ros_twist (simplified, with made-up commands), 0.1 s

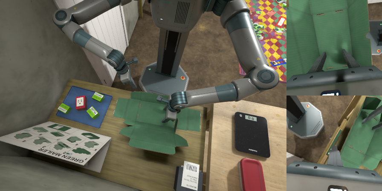R 496 -125 65, 1 31 -95, 89 43 15, 0. L 605 112 16, 2 -16 -99, -99 -14 0, 70. Base. Camera 897 99 896, -39 -16 -91, -32 95 -3

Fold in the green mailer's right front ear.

right_twist: {linear: {x: 0.060, y: 0.043, z: -0.047}, angular: {x: 0.00, y: 0.00, z: 0.00}}
right_gripper: {position: 0.000}
left_twist: {linear: {x: 0.000, y: 0.000, z: 0.000}, angular: {x: 0.00, y: 0.00, z: 0.00}}
left_gripper: {position: 0.070}
cmd_vel: {linear: {x: 0.000, y: 0.000}, angular: {z: 0.00}}
